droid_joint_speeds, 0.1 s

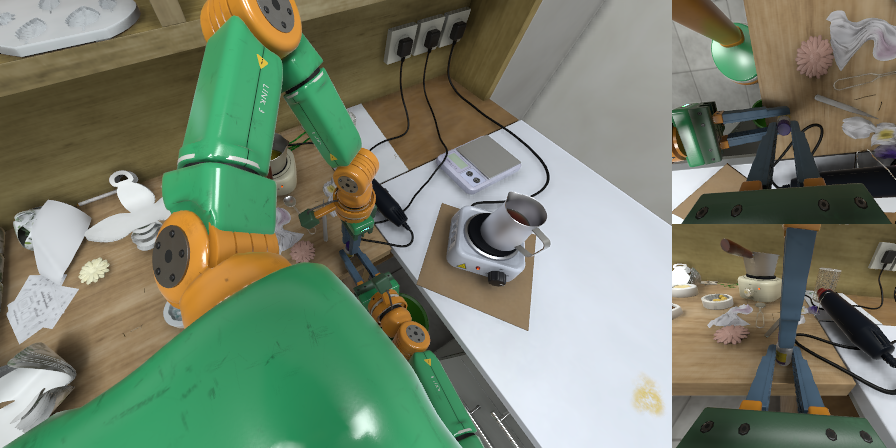R joints 21 -6 -76 57 -55 10 -109, 274 243 18, 20 93 -30, 98 -21 0, 22. L joints -52 134 9 127 -99 34 -123, 274 246 56, 1 0 -100, 16 99 0, 19. Torso joints 841. Camera 93 56 571, 31 41 -86, 80 -60 0

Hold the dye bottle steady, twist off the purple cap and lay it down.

[0.00, 0.00, 0.00, 0.00, 0.00, 0.00, 0.00, 0.85, 0.00, 0.00, 0.00, 0.00, 0.00, 0.00, 0.00, 0.88, 0.000]
